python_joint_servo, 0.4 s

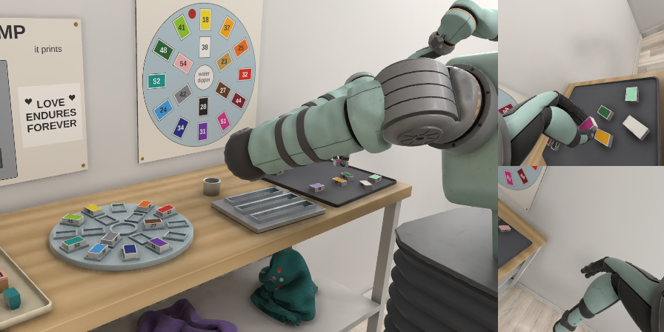R joints 84 91 -51 124 -130 91 -148, 506 -269 1009, 0 0 -100, 100 0 0, 81, tips 13 -10 103, 18 89 104, 3 90 105. L joints 67 35 -53 126 72 -116 102, 456 7 864, 5 -2 -100, -92 38 -5, 14, tips 12 -25 104, 17 -51 106, 3 -53 105. Torso joints 166. Base. Camera -345 805 1199, 79 -53 -31, -55 -84 5
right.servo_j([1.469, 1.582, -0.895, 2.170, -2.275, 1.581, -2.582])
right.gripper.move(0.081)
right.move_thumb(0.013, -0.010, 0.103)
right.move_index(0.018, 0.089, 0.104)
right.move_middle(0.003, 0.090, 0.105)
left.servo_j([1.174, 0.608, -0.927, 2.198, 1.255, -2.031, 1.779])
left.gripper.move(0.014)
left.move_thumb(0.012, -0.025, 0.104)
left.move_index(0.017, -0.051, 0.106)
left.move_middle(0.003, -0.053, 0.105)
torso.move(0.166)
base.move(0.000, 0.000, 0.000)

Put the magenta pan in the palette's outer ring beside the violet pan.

right.servo_j([1.469, 1.583, -0.895, 2.171, -2.275, 1.581, -2.582])
left.servo_j([0.903, 1.032, -0.695, 2.445, 1.284, -1.702, 1.415])
left.gripper.move(0.000)
left.move_thumb(0.014, -0.043, 0.099)
left.move_index(0.017, -0.038, 0.102)
left.move_middle(0.003, -0.048, 0.103)
